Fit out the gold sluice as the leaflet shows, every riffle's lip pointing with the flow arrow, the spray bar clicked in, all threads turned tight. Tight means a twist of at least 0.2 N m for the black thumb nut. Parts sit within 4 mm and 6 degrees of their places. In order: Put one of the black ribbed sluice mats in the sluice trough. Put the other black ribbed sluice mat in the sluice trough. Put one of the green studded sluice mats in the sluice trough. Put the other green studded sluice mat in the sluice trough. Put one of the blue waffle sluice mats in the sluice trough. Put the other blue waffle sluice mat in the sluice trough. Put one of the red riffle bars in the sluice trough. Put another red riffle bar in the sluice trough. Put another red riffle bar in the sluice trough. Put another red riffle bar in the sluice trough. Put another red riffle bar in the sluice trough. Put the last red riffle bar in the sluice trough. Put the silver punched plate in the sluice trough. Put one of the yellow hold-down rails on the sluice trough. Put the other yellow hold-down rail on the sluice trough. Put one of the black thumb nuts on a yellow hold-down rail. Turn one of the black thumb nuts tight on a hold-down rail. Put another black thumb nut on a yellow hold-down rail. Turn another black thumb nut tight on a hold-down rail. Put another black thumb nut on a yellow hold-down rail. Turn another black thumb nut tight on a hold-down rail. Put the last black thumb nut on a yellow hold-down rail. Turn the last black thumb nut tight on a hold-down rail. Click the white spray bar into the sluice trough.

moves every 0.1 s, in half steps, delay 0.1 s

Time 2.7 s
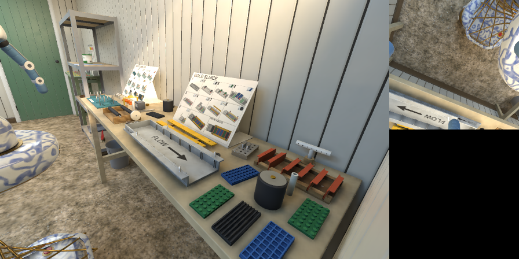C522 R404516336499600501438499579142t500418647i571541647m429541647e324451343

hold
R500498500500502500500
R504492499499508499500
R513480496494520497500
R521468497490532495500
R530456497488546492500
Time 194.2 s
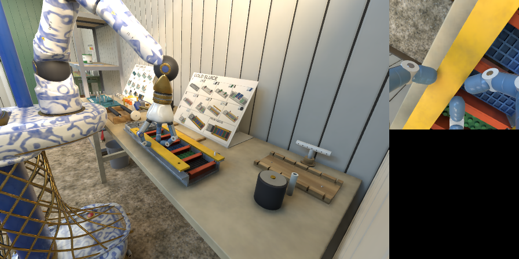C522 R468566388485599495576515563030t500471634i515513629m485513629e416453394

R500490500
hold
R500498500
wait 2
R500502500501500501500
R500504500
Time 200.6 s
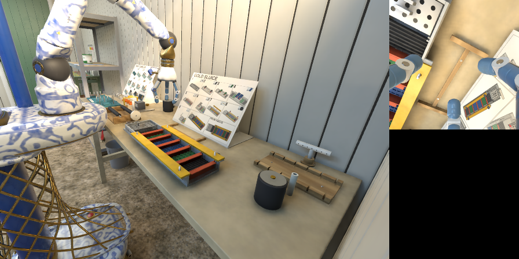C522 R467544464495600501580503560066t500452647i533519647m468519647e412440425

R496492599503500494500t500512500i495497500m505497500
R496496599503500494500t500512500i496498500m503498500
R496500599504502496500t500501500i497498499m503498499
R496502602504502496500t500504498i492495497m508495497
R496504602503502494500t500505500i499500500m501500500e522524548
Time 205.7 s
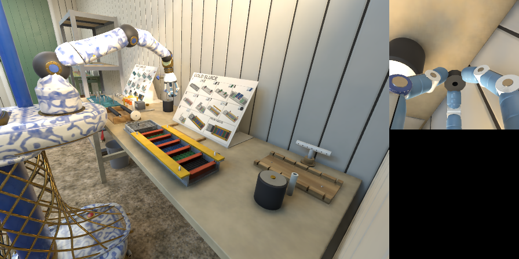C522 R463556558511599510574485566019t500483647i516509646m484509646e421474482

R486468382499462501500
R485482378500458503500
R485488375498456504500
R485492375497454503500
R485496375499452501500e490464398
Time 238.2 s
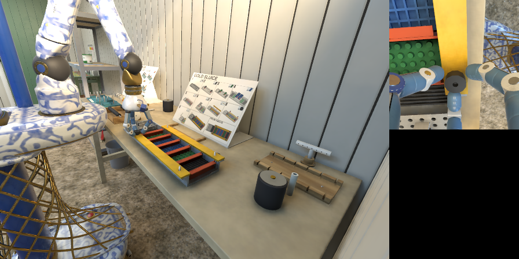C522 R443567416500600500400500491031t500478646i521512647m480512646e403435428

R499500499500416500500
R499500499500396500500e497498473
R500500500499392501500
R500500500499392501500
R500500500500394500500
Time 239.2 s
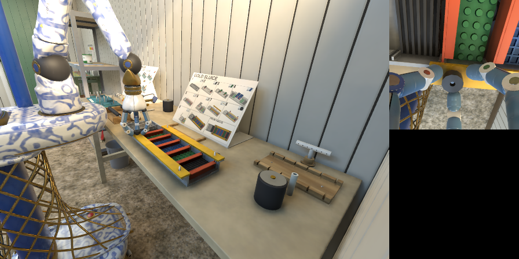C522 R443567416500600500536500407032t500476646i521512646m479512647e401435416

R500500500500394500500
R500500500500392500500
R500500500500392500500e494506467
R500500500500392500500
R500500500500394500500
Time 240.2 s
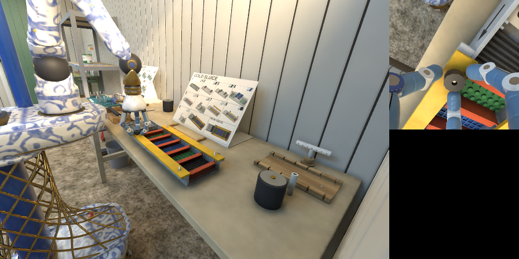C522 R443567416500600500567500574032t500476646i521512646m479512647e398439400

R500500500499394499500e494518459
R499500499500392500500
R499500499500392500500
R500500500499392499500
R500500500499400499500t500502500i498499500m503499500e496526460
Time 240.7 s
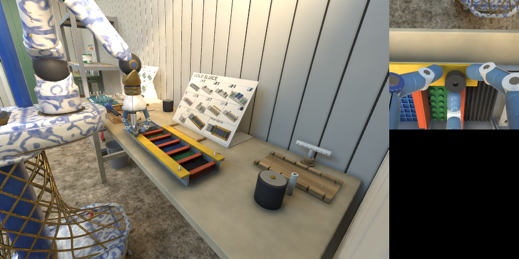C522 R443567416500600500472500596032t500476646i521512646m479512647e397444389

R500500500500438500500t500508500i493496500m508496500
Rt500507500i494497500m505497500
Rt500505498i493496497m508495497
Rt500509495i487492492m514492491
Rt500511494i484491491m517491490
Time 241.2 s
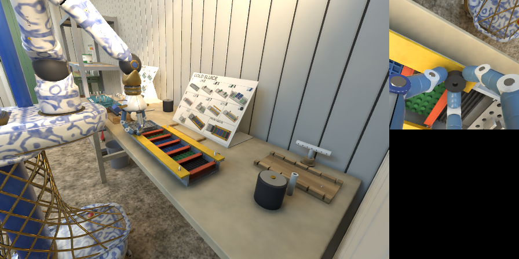C522 R443567416500600500439500579021t500482646i517510646m483509647e396447383

Ri485492492
Rm515492491
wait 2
R500498500500544500500
R500498500500588500500
R500498500500606500500i484492491m516490491e506476541
R500498500500608500500t500512494i481491490m518489490
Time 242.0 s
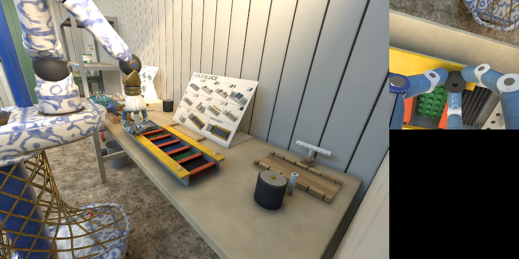C522 R443567416500600500467500594020t500483645i517509646m485510646e397445387

R500498500500606500500t500514493i479490488m520487488
R501498501500606500500t500515492i478490487m520487487
R501498501501606501500
R501498501503608500500e504488531
R503498500500608500500
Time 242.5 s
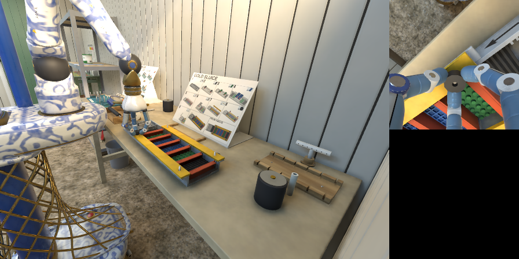C522 R443567416500600500562500578019t500483645i517508645m485509646e399439399

R503498500500606500500
R503498500500604500500
R503498500500606500500e500492527
R503498500500606500500
R503498500501606499500
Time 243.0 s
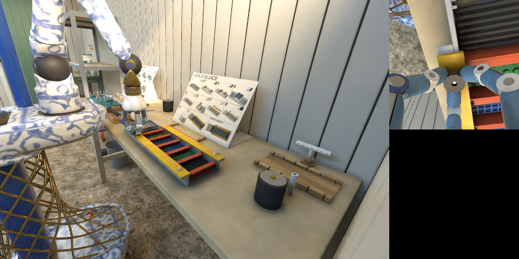C522 R443567416499600500599501488019t500483645i516508645m485508645e400437407

R503498500500606497500
R503498500500606500500
R503498500500606500500
R503498500500606500500e503496521
R503498500499606499500
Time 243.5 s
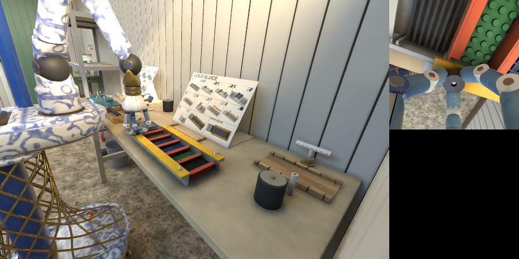C522 R443567416499600500543500410019t500482645i516508645m484508646e401435416

R503498500500604500500
R503496500500588500500
R501496499499570499500
R501498499499556499500
R501498499500546500500
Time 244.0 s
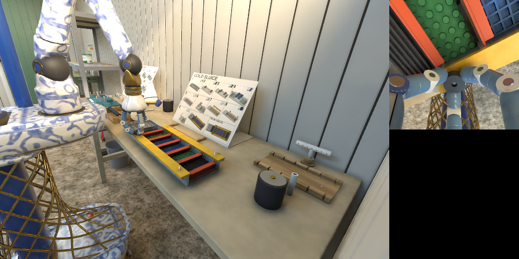C522 R443567416500600500459500409019t500483645i516508645m484509646e402435421

R501496499500536500500
R501496499500530500500t500516491i478492487m519486487e497498500
R501498499500524500500
R503498497500520500500
R501496499499516499500
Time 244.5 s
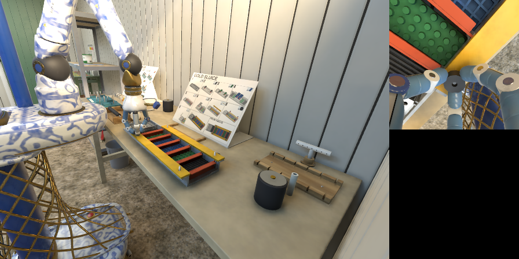C522 R443567416499600500431500427019t500483645i516507645m485510646e402435423

R501496499499514499500i477493487m519484487
R501498499500512500500
R503498497500512500500
R503496497500512500500
R501496499500510500500
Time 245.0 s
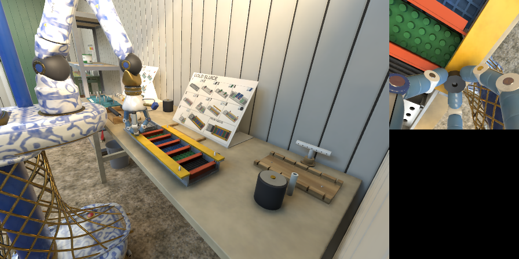C522 R443567417500600500422500437019t500483645i516507645m485510646e403435424

R501498499500510500500i477494487m518483487
R501498499500510500500
R501496499500510500500
R501496499500510500500
R501498499500508500500i476495487m517482487
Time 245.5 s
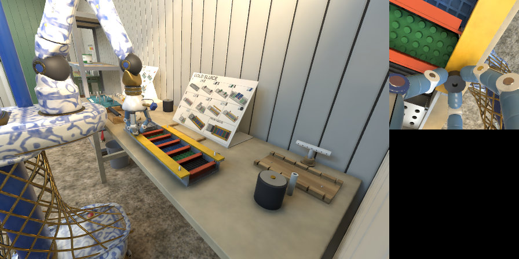C522 R443567417500600500416500445019t500483645i516507645m485510646e403435424

R501498499500508500500
R501496499500508500500
R501496499500508500500
R501498499500508500500
R501498499500508500500
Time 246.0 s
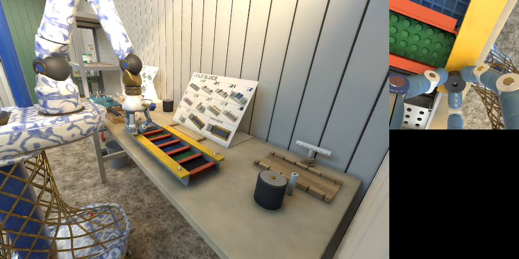C522 R443567417499600500412500452019t500483645i516508645m485510646e403435425

Rt500515492i475496487m517481487
hold
hold
Rt500508496i488497494m510491494
Rt500499500i500499500m501500500
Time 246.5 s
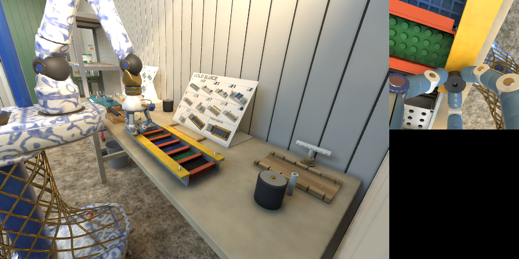C522 R443567417499600500411500455019t500483645i516508645m485510646e403435425

Ri501500500m499500500
R500498497t500498500i501501500m499500500
Rt500498500i501501500m499500500
Rt500498500i502502500m498500499
Rt500498500
Rt500499500
hold
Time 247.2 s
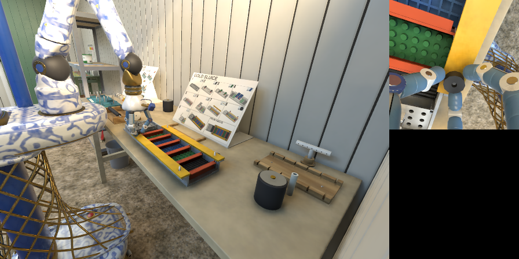C522 R443567416500600500411500455028t500479645i520510646m481512646e403435425

Rt500499500i501501500m498500500
Rt500497501i501502501m498500501
Ri501502501
hold
Rt500499501i501501500
hold
R500486503500498500500t500498500i502501500m498501500
R501466507500496500500t500498500
R499456528500486500500i501501500
R495460562500472500500
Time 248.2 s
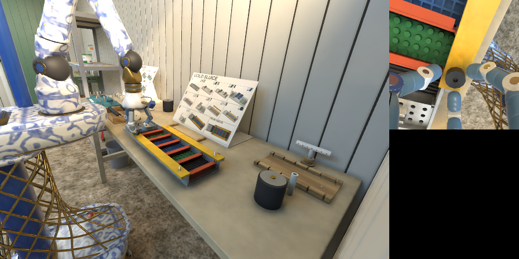C522 R443564417500600500411500454035t500474647i522513647m478513647e400433426

R492470592499456501500
R489482609497446503500
R487490616498438504500
R486494620498432504500
R486498620499430501500
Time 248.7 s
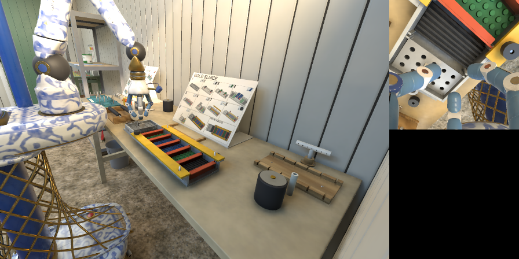C522 R441557441499600497439497421037t500474647i523513647m477513647e392430433

R487502618499430501500e516508526
R490502618499432501500
R496502619499434501500
R500506620499438501500
R510508619500444500500
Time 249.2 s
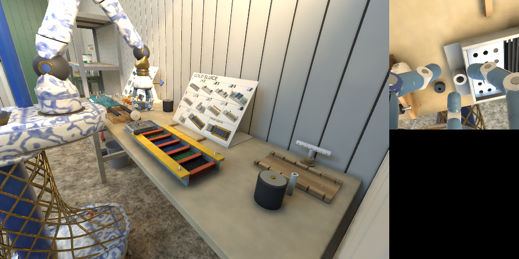C522 R438556472500600493499493400037t500474647i523513647m477513647e396433443

R523508615500458500500
R536510609500476500500
R553514598
R573518585501498499500e561558545
R589522573
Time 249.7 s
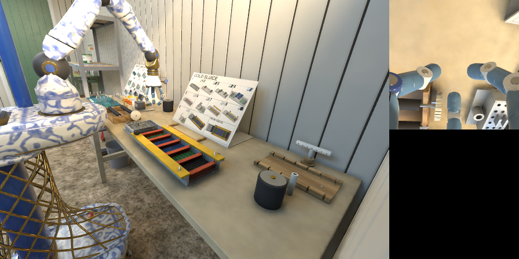C522 R446559503501600492531492405037t500474647i523513647m477513647e408444458

R600526560
R602530548
R602534536
R585532524
R563524512
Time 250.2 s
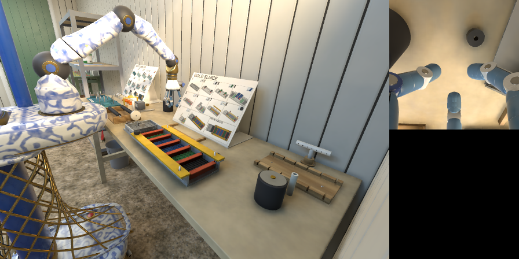C522 R471566519501600492531492405037t500474647i523513647m477513647e424465469

R539514504
hold
hold
hold
hold
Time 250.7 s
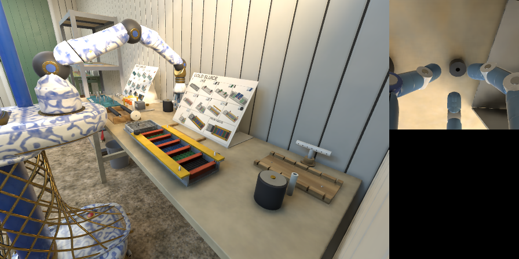C522 R480570521502600493531493405037t500474647i523513647m477513647e428473472

hold
R503512494500498500500
R506522489500496500500
R505516490
hold
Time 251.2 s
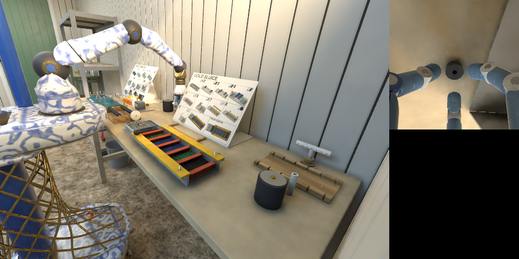C522 R481573519502600493533493406037t500474647i523513647m477513647e429474471

hold
R500500500
R500502500
R500506500
R500510500
R500520500
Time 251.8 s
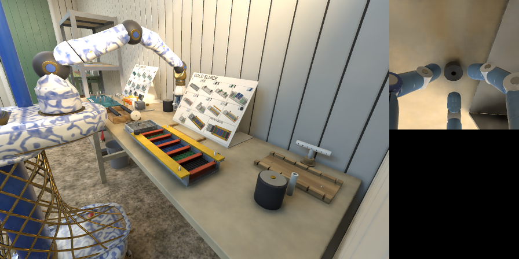C522 R481573519502600493533493406037t500474647i523513647m477513647e429474471

R500528500
R500520500e507512496
hold
hold
hold
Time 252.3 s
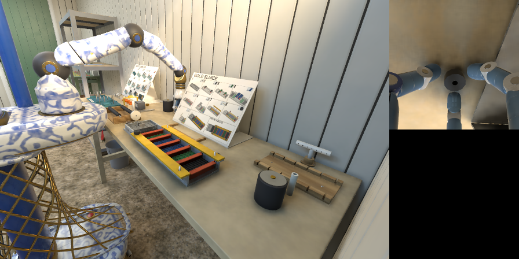C522 R481578519502600493533493406037t500474647i523513647m477513647e431477471

Rt500503500i497499500m503498500
R500500500t500509500i493496500m508495500
Rt500512500i490494500m511494500
Rt500502499i497498499m503498499
Rt500506497i491495496m508495496
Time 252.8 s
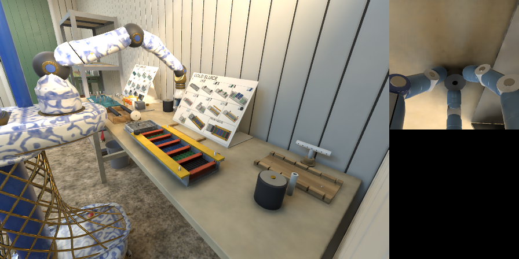C522 R481578519502600493533493406022t500482647i517510647m483510648e431477471

Rt500510495i486492492m514492492
Rt500513494i484491491m516491491
hold
hold
R500476500i485491492
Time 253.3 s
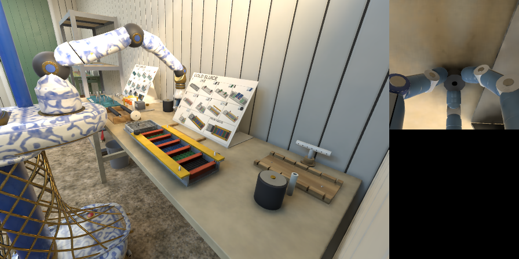C522 R481578519502600493533493406020t500483646i516509646m484509646e431477471

R500450500
R496426501500498500500
R487414498500492500500
R455424481500476500500
R425446460501460501500
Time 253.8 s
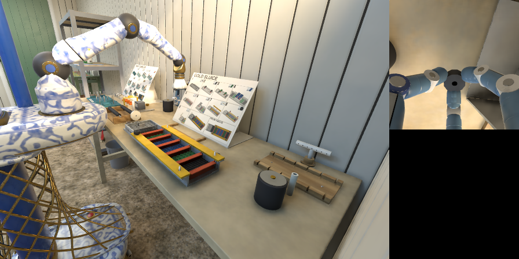C522 R478562519503600494537493408020t500483646i516509646m484509646e427469469

R428470428500452503500e464416429
R447486402500446503500e473432418
R473494386500440503500e479448416
R493498378500438503500e485462413
R508500376498434504500e492474415
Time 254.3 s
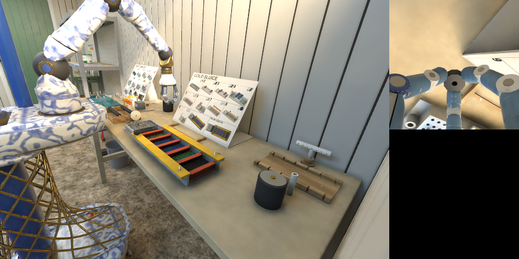C522 R465556495505600497577494437019t500483646i516509646m484509646e418448450

R515500377498432504500e495482415
R517500378498430504500
R522498376499428501500
R524500379499428501500
R526500381497428503500
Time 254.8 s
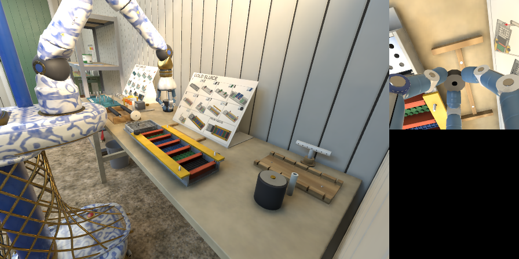C522 R469555462505600500600495497019t500483646i516509646m484509646e415442427

R524500379497426503500e498514412
R524500379497424503500
R524500379497424503500
R523502381499426501500
R523502381499428501500
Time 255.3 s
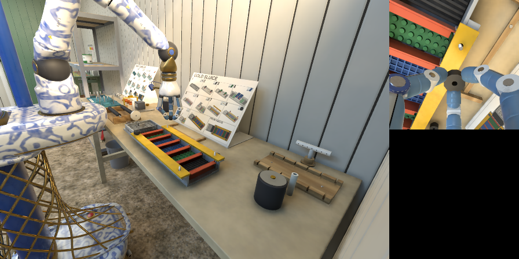C522 R476555430502600502578497562019t500483646i516509646m484509646e414446404

R523500381496428501500e490536425
R523500381496428501500
R523502381497430500500
R523502381497434500500
R521500382496436498500
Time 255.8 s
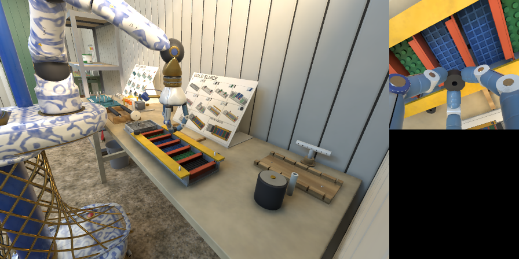C522 R482556397500600502523498597019t500483646i516509646m484509646e411456384

R523500383496440498500
R523500383497444500500e500554456
R523502389496450501500e504554463
R521502399496456498500e508546473
R515500428496470498500e508532485
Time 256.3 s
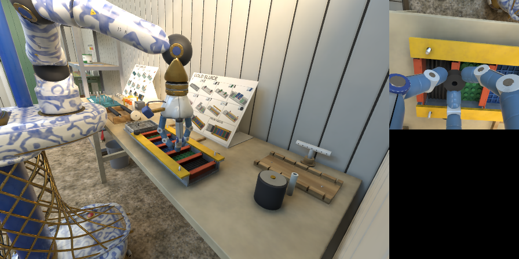C522 R488556366499600501471499596019t500483646i516509646m484509646e411470371

R509500456497482500500
R505500482
hold
R501500501499500499500
hold
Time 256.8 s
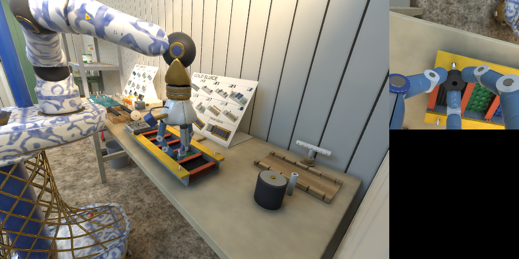C522 R490556357500600500460500592019t500483646i516509646m484509646e412475369

R501502501
R503516500
R503530500
R503528500
R501520501
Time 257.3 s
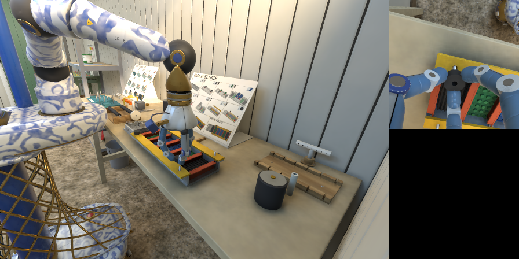C522 R490560357500600500460500592019t500483646i516509646m484509646e413477368

R501512501
R503510503
R501508501
R500508500i486490492
hold
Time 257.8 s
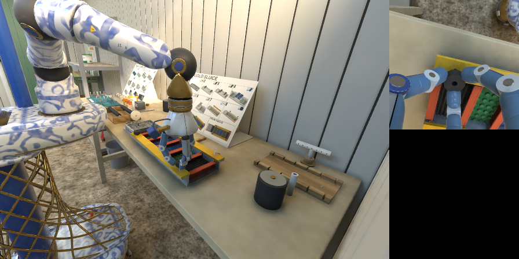C522 R491563358500600500460501592019t500483646i516509646m484509646e414479368

hold
R501504501
hold
R500504503
hold
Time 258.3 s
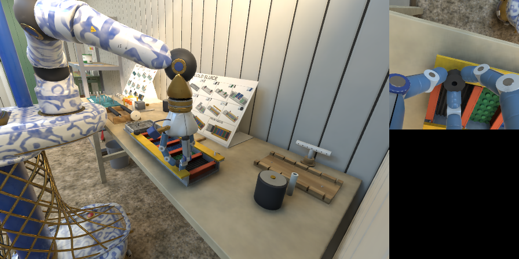C522 R491563358500600500460501592019t500482646i516508646m485508646e414479368

R499504501i485491492m513492493
R496500498
R497498497
hold
R500500497
